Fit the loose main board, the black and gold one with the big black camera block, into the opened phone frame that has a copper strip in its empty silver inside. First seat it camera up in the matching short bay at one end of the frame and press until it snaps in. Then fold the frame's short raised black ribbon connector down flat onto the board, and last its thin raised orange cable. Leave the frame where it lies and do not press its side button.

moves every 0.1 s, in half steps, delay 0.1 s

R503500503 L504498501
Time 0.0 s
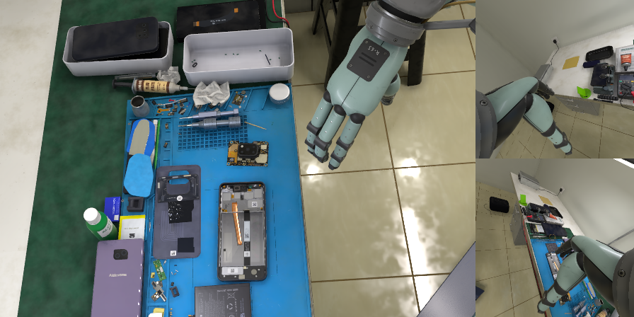C563 R523662342500600501431500428096t515488623i521606624m504606625r487607622e563671416 L551645207500600499567501574096t515512623i521394624m504394625r487393622e642630206

R502498501m500498500 L503498503
Ri498500500m500481499r500489501
Ri496500500m500456485r500458494
Ri495500500m502446462r502437467
Rm502461457r503451448
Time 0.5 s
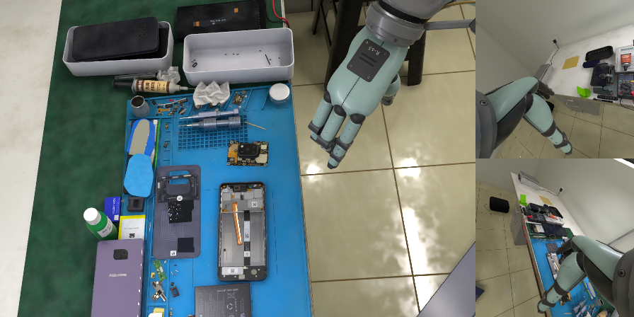C563 R523662342500600501431500428085t515488623i518605624m504570616r487575619e562671416 L551645207500600500567500574096t515512623i521394624m504394625r487393622e642630206

Ri498500500m502484471r502480459
Rr501497481
Rm500499494r500499493
Ri500499500m500500495r500500495
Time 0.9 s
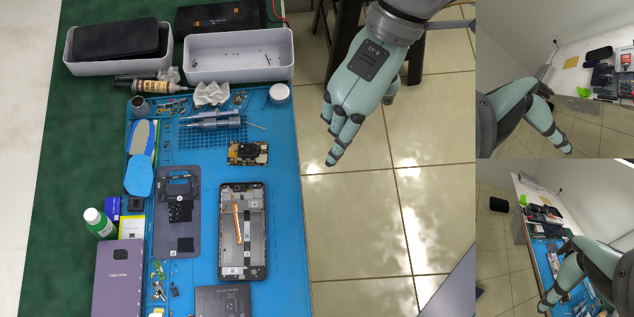C563 R523662342500600501431500428072t515488623i515605624m506544578r490539570e562671416 L551645207500600500567500574096t515512623i521394624m504394625r487393622e642630206

R492506508500506500500t500503501i500496501
R475518518500514500500t500507501i500494501
R457532527500522500500t500510501i500492501
R442542532498530500500t500511500i500490500
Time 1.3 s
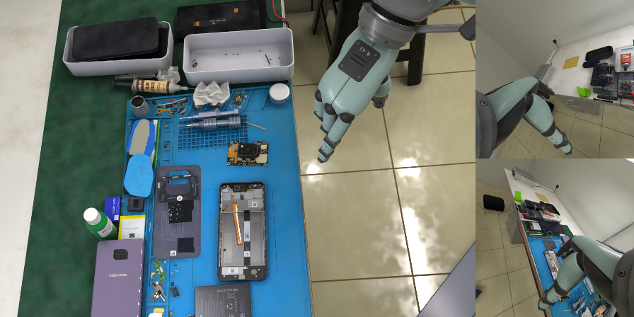C563 R519665344500600501426500432064t515493624i515600625m506544574r490540567e563672416 L551645207500600500567500574096t515512623i521394624m504394625r487393622e642630206

R436548535498534500500t500509499i500490497
R435552538500536500500t500509494i500490491
R437554537500536502500t500510488i500491487
R436556535500536502500t500511484i500491486e501492506
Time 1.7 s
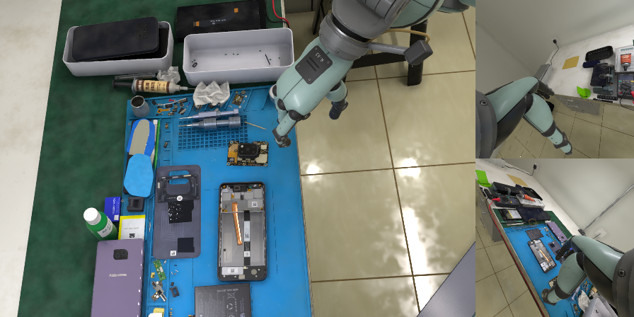C563 R505676351501600500412501452042t516507621i516584619m506544574r490540566e568676417 L551645207500600500567500574096t515512623i521394624m504394625r487393622e642630206

R440558535500536502500t500505491i500496493
R442562534500536500500t500504494i500497496
R444566532500536500500t500503499i500498500r500500499
R445568529500536502500t500508498i501493498m500500497r500500497
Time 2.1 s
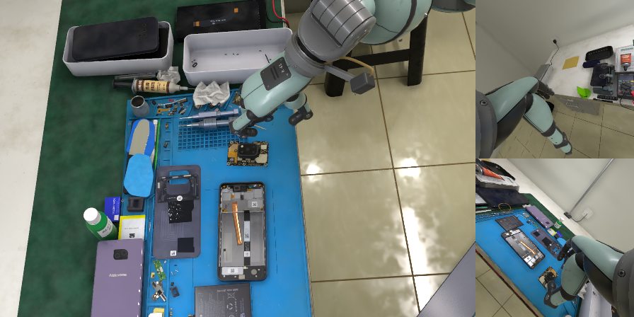C563 R493689358501600500403501476030t516515608i516577608m506544574r490540566e570677418 L551645207500600500567500574096t515512623i521394624m504394625r487393622e642630206

R453566526499534502500t500500499i500499499m501500500r500501500
R462564521499532502500t501499499i500502500m500500501r500500501
R473554517500526502500t500497500e478488493
R484538510500516502500t500499500
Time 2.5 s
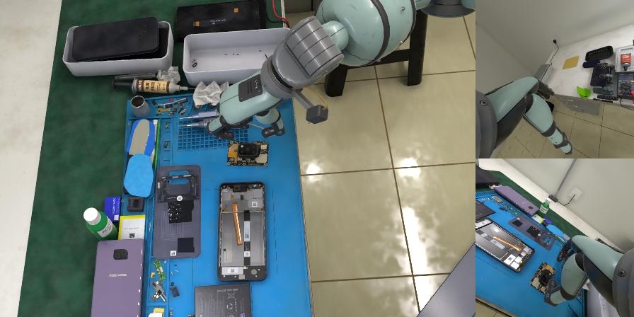C563 R483703363500600500400500500028t516517607i516576608m506544574r490540566e570678417 L551645207500600500567500574096t515512623i521394624m504394625r487393622e642630206

R494524508500510500500
R497512505498506500500
hold
hold
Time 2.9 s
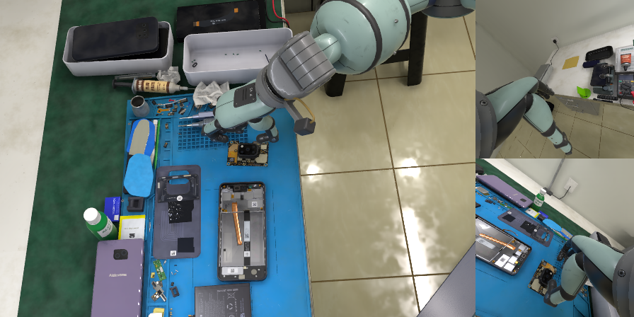C563 R481707365500600500400500507029t516517607i516577608m506544574r490540566e569678417 L551645207500600500567500574096t515512623i521394624m504394625r487393622e642630206

R502498500500500500500
hold
hold
hold
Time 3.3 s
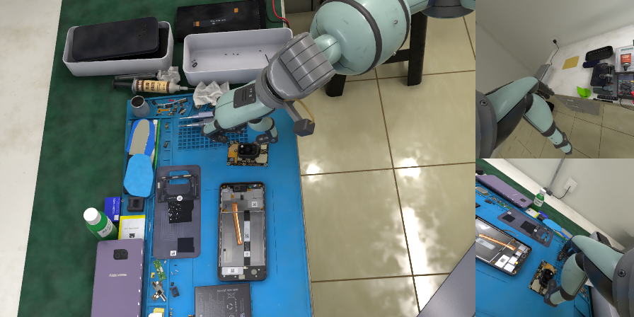C563 R481707364500600500400500507029t516517607i516577608m506544574r490540566e569678417 L551645207500600500567500574096t515512623i521394624m504394625r487393622e642630206

hold
hold
R505498503
hold
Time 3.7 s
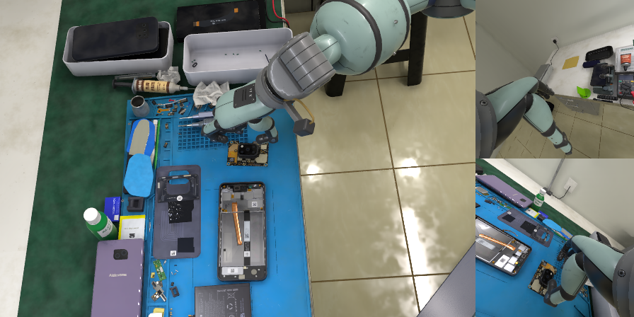C563 R481707364500600500400500507029t516517607i516577608m506544574r490540566e569678417 L551645207500600500567500574096t515512623i521394624m504394625r487393622e642630206

hold
R502498501
hold
R504502501
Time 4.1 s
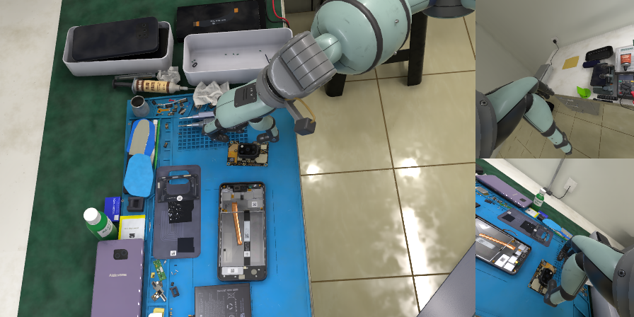C563 R481707365500600500400500507029t516517607i516577608m506544574r490540566e570678417 L551645207500600500567500574096t515512623i521394624m504394625r487393622e642630206

R508516498500502500500
R511530495
R509530496
R506524499
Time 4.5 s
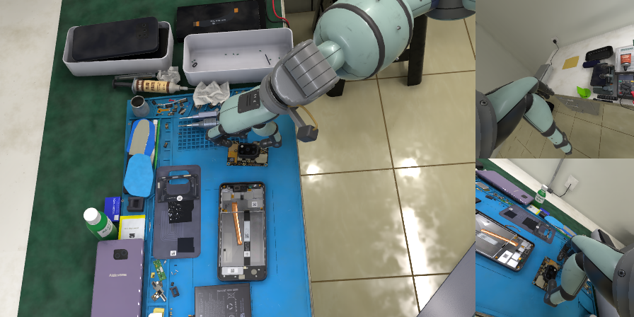C563 R483712364500600500400500508029t516517607i516577608m506544574r490540566e571680417 L551645207500600500567500574096t515512623i521394624m504394625r487393622e642630206

R502516501
R500510502
hold
hold
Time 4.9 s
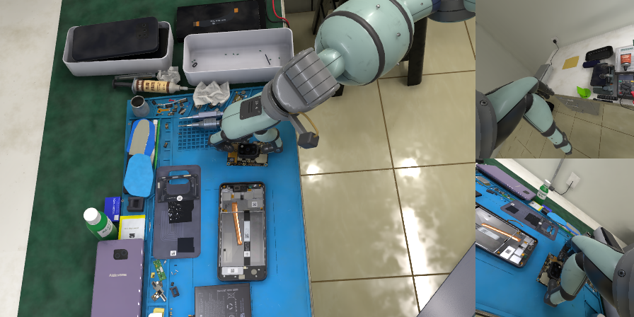C563 R482715364500600500400500508029t516517607i516577608m506544574r490540566e571681417 L551645207500600500567500574096t515512623i521394624m504394625r487393622e642630206

R502498501
hold
R502500501t500501500i500499500
R502502501t500504500i500496500
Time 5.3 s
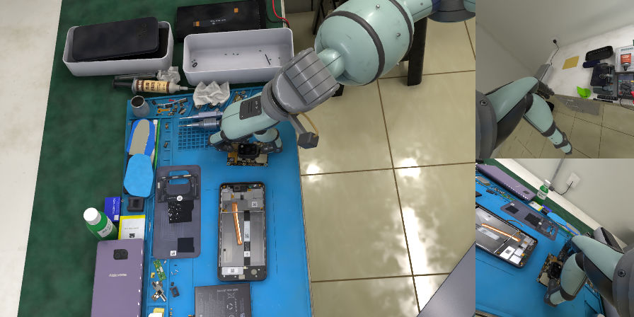C563 R482715364500600500400500508029t516517607i516577608m506544574r490540566e571681417 L551645207500600500567500574096t515512623i521394624m504394625r487393622e642630206

Rt501505500i501495500
Rt501505500i501495500
Ri501495500
Ri500495500
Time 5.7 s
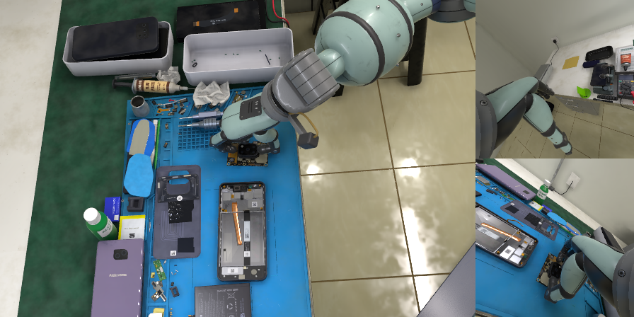C563 R482715364500600500400500508020t517522607i517571608m506544574r490540566e572681417 L551645207500600500567500574096t515512623i521394624m504394625r487393622e642630206

Rt499496500i500495500
Rt499498499i500499499
R502502501t500502499i501498499m500500497r500500498
Ri500497498r500500497
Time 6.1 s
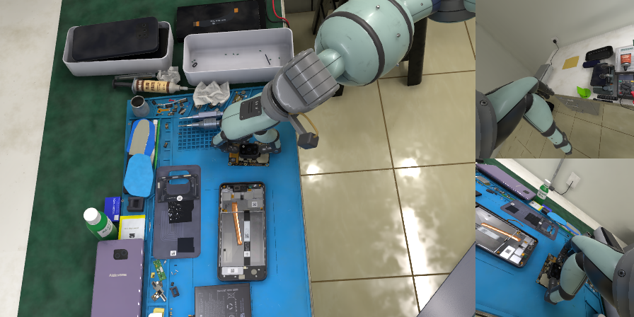C563 R483715364500600500400500508021t516520606i517568607m506544574r490540566e572681417 L551645207500600500567500574096t515512623i521394624m504394625r487393622e642630206

Rt501505499i501495499m500500497r500500497
Rm500500497r500500497
Rt500504499i501495499m500500497r500500497
R502502501m500500497r500500497
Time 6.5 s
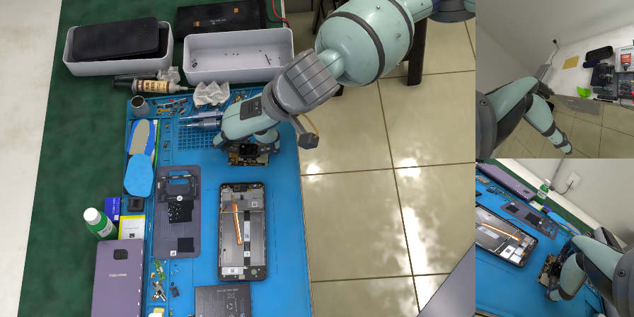C563 R483715364500600500400500508018t517523606i518568607m506544570r490540562e572681417 L551645207500600500567500574096t515512623i521394624m504394625r487393622e642630206

Rm500500497r500501497
hold
Rm500500497r500501497
hold
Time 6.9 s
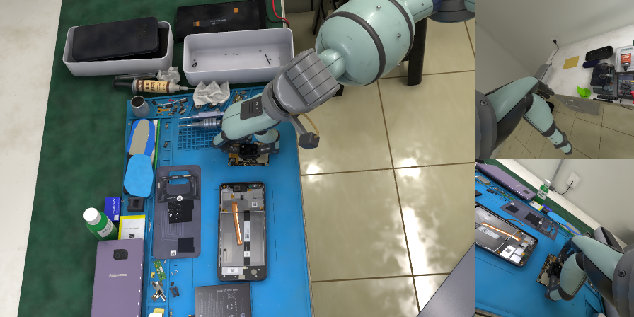C563 R483715364500600500400500508018t517523606i518568607m506544566r490541559e572681417 L551645207500600500567500574096t515512623i521394624m504394625r487393622e642630206

Rm500500497r500501498
R501498504
R500494502
R502490500m500501499r500501499
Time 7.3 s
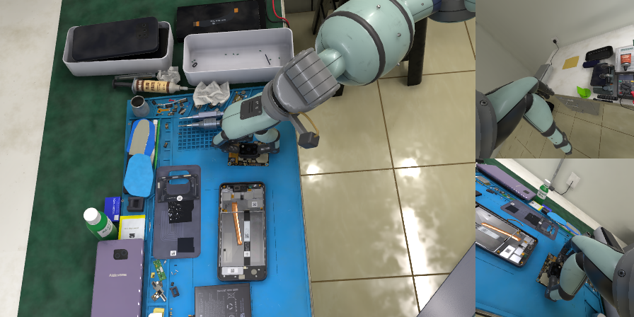C563 R483715364500600500400500508018t517524607i518568608m506544563r490542556e572681417 L551645207500600500567500574096t515512623i521394624m504394625r487393622e642630206

R501478498498500500500
R503466495498498499500
R501464477498496499500
R500470455498494499500
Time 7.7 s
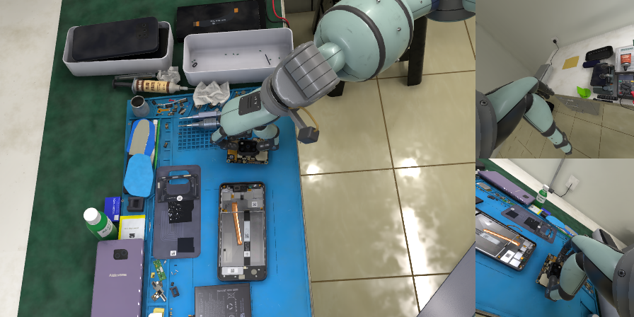C563 R483709362500600499400501507018t517524607i518568608m506545562r490543555e569679416 L551645207500600500567500574096t515512623i521394624m504394625r487393622e642630206

R500482438498494499500
R500494432496494499500
R501504442496496499500e448460479
R501508461
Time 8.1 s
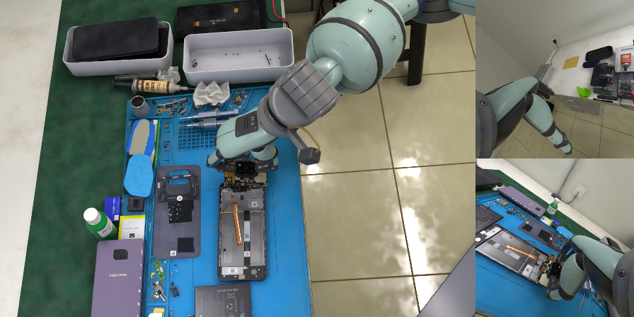C563 R482708350501600497400501503018t517524607i518568608m506545562r490543555e563676414 L551645207500600500567500574096t515512623i521394624m504394625r487393622e642630206

R501506479498498500500
hold
R504498499498498500500
hold
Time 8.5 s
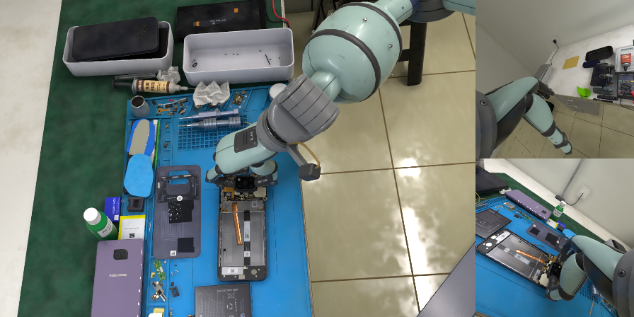C563 R481709345501600497400501502018t517524607i518568608m506545562r490543555e560673412 L551645207500600500567500574096t515512623i521394624m504394625r487393622e642630206

hold
hold
R502500501495500497500
R502502501488500493500
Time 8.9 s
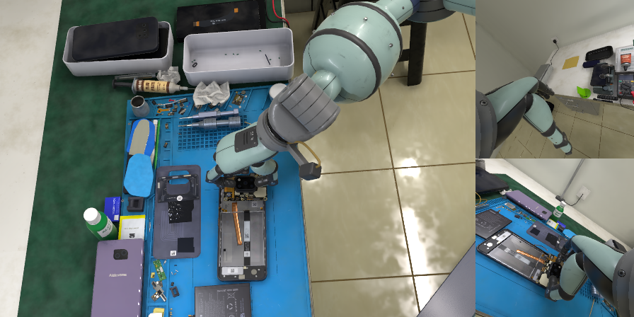C563 R482709345502600495400502502018t517524607i518568608m506545562r490543555e560674412 L551645207500600500567500574096t515512623i521394624m504394625r487393622e642630206

R500502502483500488500
R500502502483500488500
R500504500486500491500
R502508500
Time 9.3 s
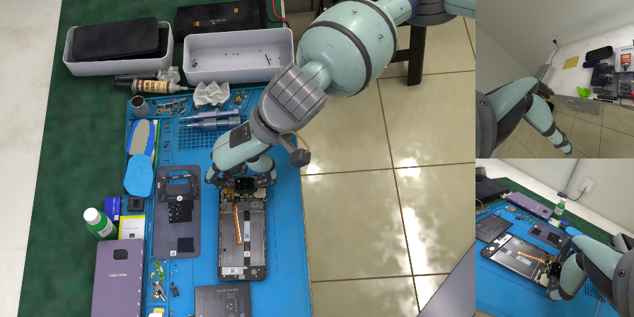C563 R482710345509598485400509502018t517524607i518568608m506545562r490543555e561676412 L551645207500600500567500574096t515512623i521394624m504394625r487393622e642630206

R500508498496500499500
R500508498
R500506498
R498504499
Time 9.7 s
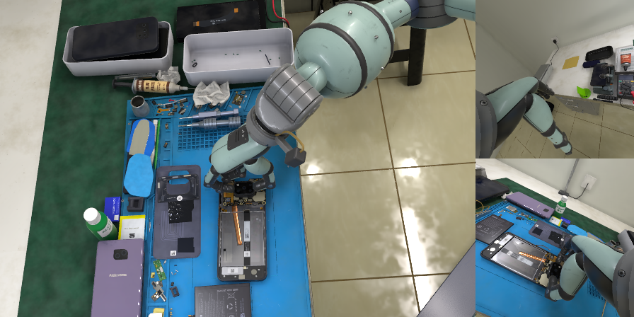C563 R481712344510598482401511502018t517524607i518568608m506545562r490543555e561677412 L551645207500600500567500574096t515512623i521394624m504394625r487393622e642630206

R497502497
R500502498
hold
hold
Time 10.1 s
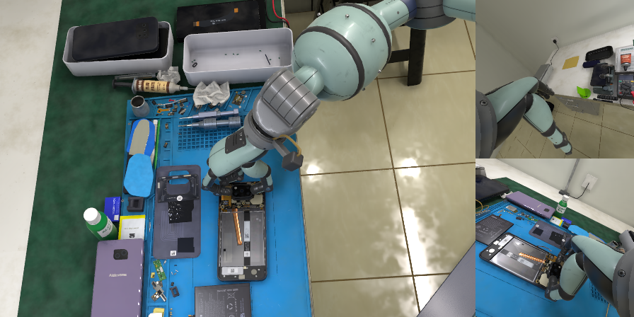C563 R480712343510598483401510502018t517524607i518568608m506545562r490543555e560676411 L551645207500600500567500574096t515512623i521394624m504394625r487393622e642630206

hold
hold
hold
hold
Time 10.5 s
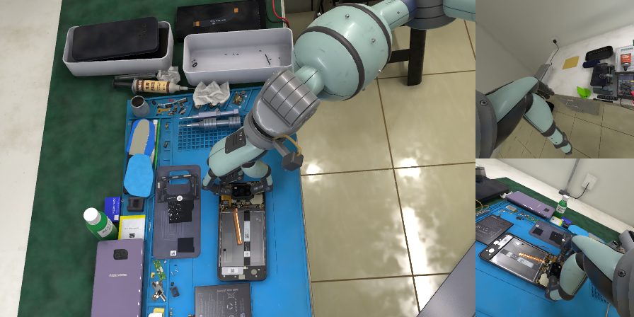C563 R480712343510598482401510502018t517524607i518568608m506545562r490543555e560676411 L551645207500600500567500574096t515512623i521394624m504394625r487393622e642630206

hold
hold
R504498499
R503498497
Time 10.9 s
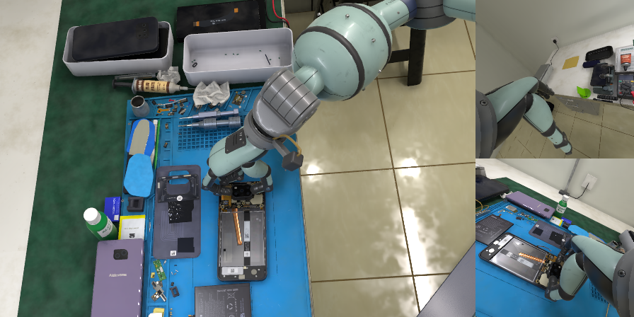C563 R480712343510598482401510502018t517524607i518568608m506545562r490543555e560676411 L551645207500600500567500574096t515512623i521394624m504394625r487393622e642630206

R501500498500500502500
hold
R504502501
hold
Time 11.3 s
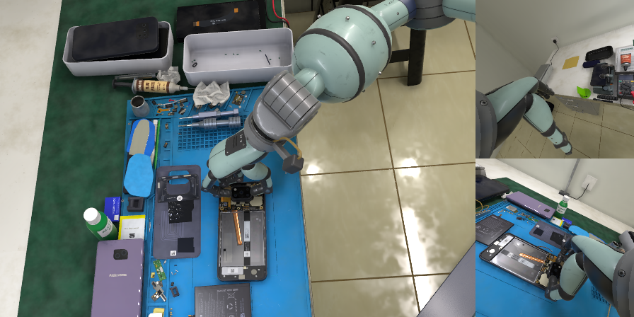C563 R480713343509598483400510502018t517524607i518568608m506545562r490543555e560676411 L551645207500600500567500574096t515512623i521394624m504394625r487393622e642630206

R504502501
R503500503
R503500503
R503500503502498500500
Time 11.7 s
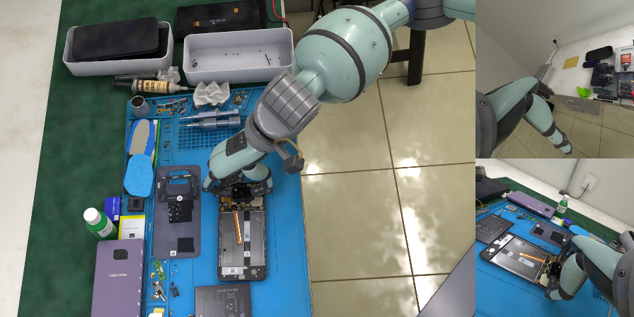C563 R480713343509598483400510502018t517524607i518568608m506545562r490543555e560677411 L551645207500600500567500574096t515512623i521394624m504394625r487393622e642630206

hold
R504500501502500500500
R504500501502500500500
R502500501502500500500
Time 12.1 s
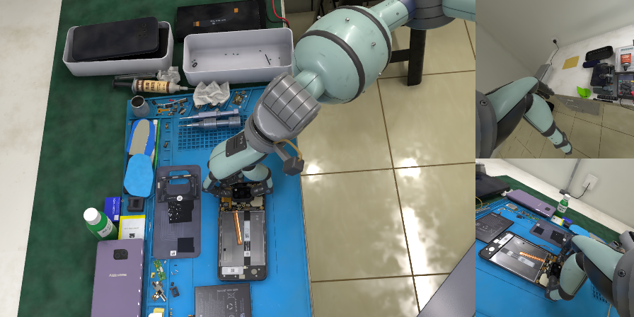C563 R480714343509598485400510502018t517524607i518568608m506545562r490543555e560676411 L551645207500600500567500574096t515512623i521394624m504394625r487393622e642630206

hold
R503502503
hold
R503498503500500500500
hold
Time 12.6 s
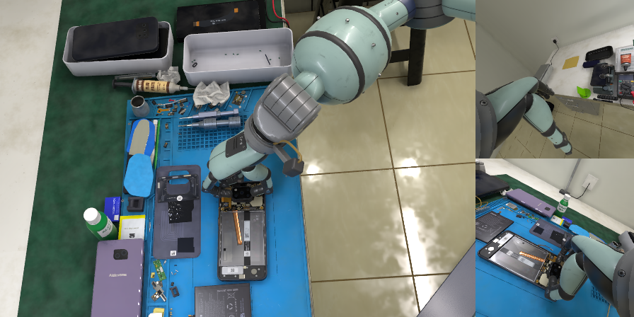C563 R480714343509598485400510502018t517523607i518568608m506545562r490543555e559676411 L551645207500600500567500574096t515512623i521394624m504394625r487393622e642630206

hold
hold
hold
Rt498503498
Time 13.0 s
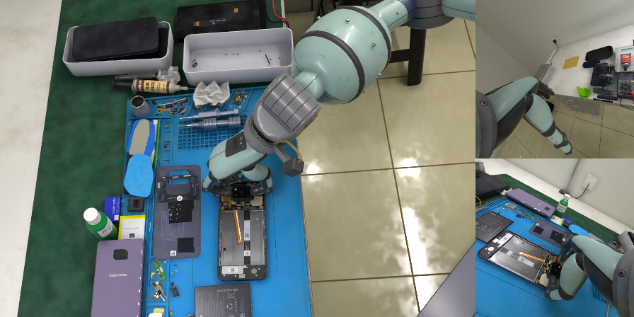C563 R480714343509599486400510502018t517523607i518568608m506545562r490543555e559676411 L551645207500600500567500574096t515512623i521394624m504394625r487393622e642630206

hold
R504496501
R504494501
R504490501497500497500
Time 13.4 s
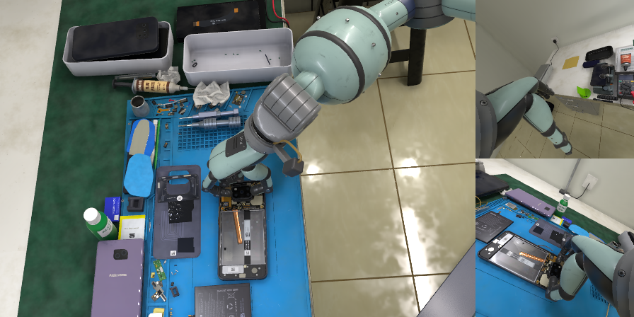C563 R480713343509599486400510502018t516524607i518568608m506545562r490543555e559676411 L551645207500600500567500574096t515512623i521394624m504394625r487393622e642630206

R504488501496500491500
R504488501495500489500
hold
hold
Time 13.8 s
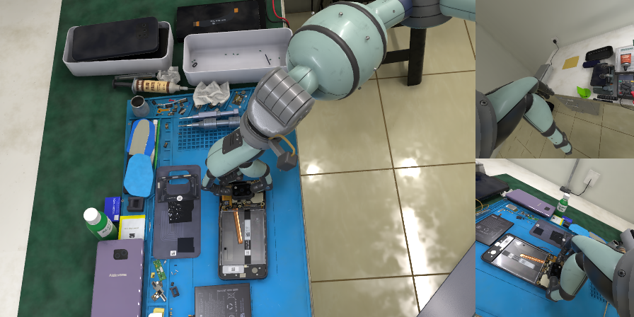C563 R480711343515597483401516502018t515524607i518568608m506545562r490543555e558674410 L551645207500600500567500574096t515512623i521394624m504394625r487393622e642630206

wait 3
Rt501503498
hold
hold
R502500501499502502500
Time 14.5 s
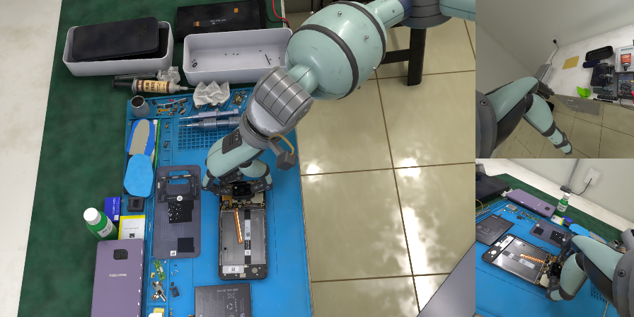C563 R480711343515597483401516502018t516524607i518568608m506545562r490543555e558674410 L551645207500600500567500574096t515512623i521394624m504394625r487393622e642630206

R502504501495506505500
R504506501495506505500
R504504501
R502502501500500502500
